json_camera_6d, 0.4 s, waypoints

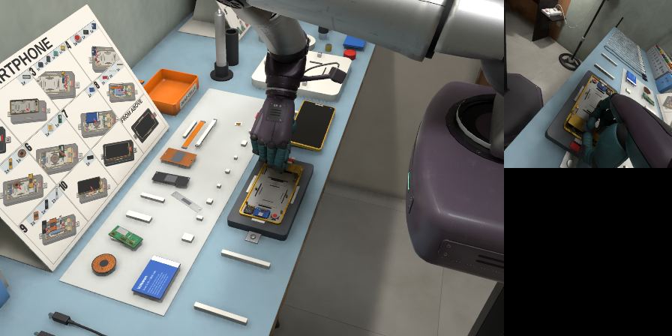R 60 -2 993, 6 76 64, -30 63 -72, 0, tips 18 36 106, 19 57 107, 7 43 71, -10 41 63, -21 40 57. Camera 674, 1 -75 -66
{"arm": {"position": [0.060, -0.002, 0.993], "rotation": [0.951, 0.155, -0.267, -0.304, 0.625, -0.719], "gripper": 0.000, "thumb": [0.018, 0.036, 0.106], "index": [0.019, 0.057, 0.107], "middle": [0.007, 0.043, 0.071], "ring": [-0.010, 0.041, 0.063], "little": [-0.021, 0.040, 0.057]}}

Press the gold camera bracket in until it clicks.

{"arm": {"position": [0.060, -0.005, 0.991], "rotation": [0.951, 0.155, -0.267, -0.304, 0.626, -0.719], "gripper": 0.002, "thumb": [0.018, 0.035, 0.106], "index": [0.019, 0.059, 0.108], "middle": [0.007, 0.043, 0.074], "ring": [-0.010, 0.040, 0.066], "little": [-0.021, 0.040, 0.059]}}
